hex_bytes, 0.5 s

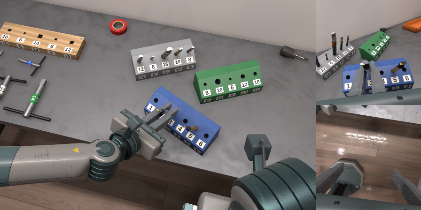R 104 551 61, 0 100 0, 97 0 -25, 128. L 25 755 410, 58 43 69, 77 0 -64, 11. Camera 870, -1 87 49, 100 1 0

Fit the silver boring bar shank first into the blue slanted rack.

7FF8018008008008010007A4801883800800800FF8
